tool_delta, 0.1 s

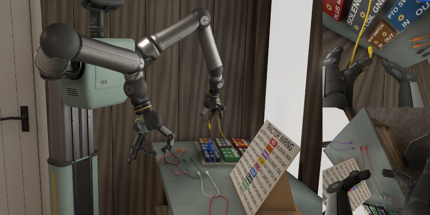R 0 370 1116, 36 93 -12, -89 38 27, 22, tips 0 -21 129, 23 103 129, 0 19 130, -23 102 129. L 266 430 1931, -10 92 38, -83 13 -54, 20, tips 0 21 145, 23 -78 145, 0 -16 146, -23 -31 147. Base. Camera 606, 0 19 98, 100 -1 0

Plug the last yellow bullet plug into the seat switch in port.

R500500500500500500501t500500500i500500500m500500500r500500500 L500500500500500500501t500500500i500500500m500500500r500500500 B500500500
